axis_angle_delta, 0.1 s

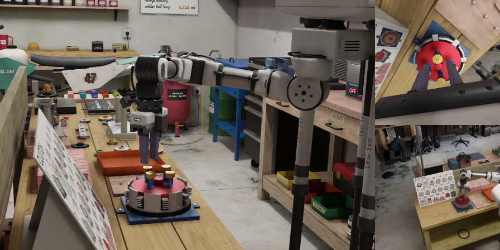R 735 5 138, -1 0 -100, -79 -62 0, 37. Base. Camera 1221 1221 511, -43 -88 -22, -90 43 2

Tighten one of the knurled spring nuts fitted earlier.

position: 0.3 -0.5 -1.1; rotation: 0.00 0.00 1.00 8.0
base: 0.0 0.0 0.0
